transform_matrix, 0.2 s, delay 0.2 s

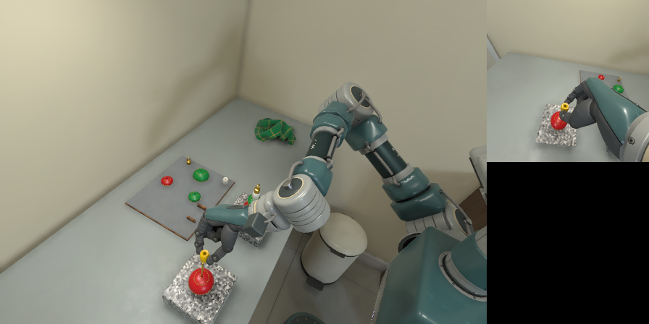R 435 188 955, 4 45 -89, 100 -10 -1, 5, tips 16 33 124, 16 61 126, 7 45 63, -10 43 55, -22 42 51. Camera 286 387 1429, 35 -66 -67, -81 -57 14
matrix: 0.092 0.995 0.039 0.435 0.886 -0.100 0.453 0.188 0.455 -0.007 -0.890 0.955; gripper: 0.005; thumb: 0.016 0.033 0.124; index: 0.016 0.061 0.126; middle: 0.007 0.045 0.063; ring: -0.010 0.043 0.055; little: -0.022 0.042 0.051

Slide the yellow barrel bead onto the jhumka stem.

matrix: 0.094 0.995 0.033 0.435 0.886 -0.099 0.452 0.194 0.453 -0.013 -0.891 0.943; gripper: 0.000; thumb: 0.017 0.044 0.121; index: 0.017 0.051 0.122; little: -0.021 0.041 0.051
